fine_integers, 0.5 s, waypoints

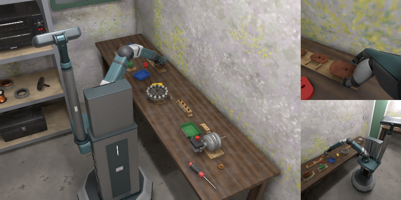R 475 -603 847, 50 -2 -87, -3 -100 0, 34, tips 15 13 124, 15 81 125, 6 44 67. Base. Camera -1232 310 2035, 70 -34 -63, -44 -90 0
47518,-60292,84745,30230,-427,8124,3410,1510,1304,12432,1508,8059,12537,641,4371,6702,0,0,0

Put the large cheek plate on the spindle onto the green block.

37512,-53802,89012,29911,-1580,8123,1952,1620,2871,12247,1627,6637,12373,642,4474,6351,-9,0,2
